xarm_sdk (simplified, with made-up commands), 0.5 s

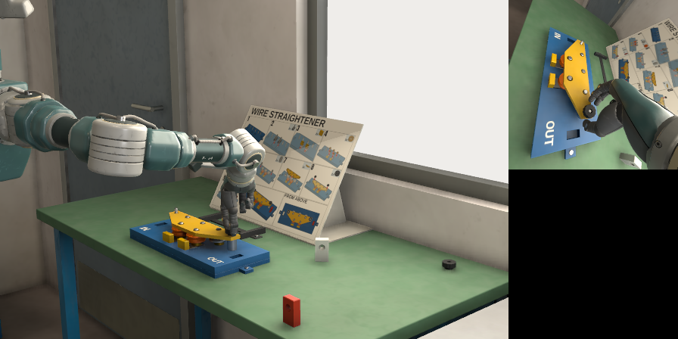R 391 -424 83, -1 0 -100, 62 78 -1, 38, tips 15 20 124, 24 73 125, 6 74 125, -10 41 66, -22 39 59. Base. Camera -767 -1571 602, 71 66 -23, 68 -74 -2
arm.set_servo_cartesian([391.1, -423.8, 82.5, -179.6, -0.1, 141.7])
arm.set_gripper_position(341)
arm.move_thumb(14.8, 19.9, 124.4)
arm.move_index(23.8, 73.0, 124.9)
arm.move_middle(6.2, 73.8, 125.1)
arm.move_ring(-9.9, 40.6, 65.9)
arm.move_little(-21.7, 39.1, 59.2)
base.move(0.0, 0.0, 0.0)

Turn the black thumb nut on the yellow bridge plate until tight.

arm.set_servo_cartesian([389.3, -423.0, 78.5, -179.7, -0.1, 152.7])
arm.set_gripper_position(345)
arm.move_thumb(14.7, 20.0, 124.4)
arm.move_index(23.8, 73.1, 124.9)
arm.move_middle(6.8, 73.8, 124.6)
arm.move_ring(-9.9, 40.6, 66.1)
arm.move_little(-21.2, 39.3, 58.6)
base.move(-0.1, -0.1, 0.0)
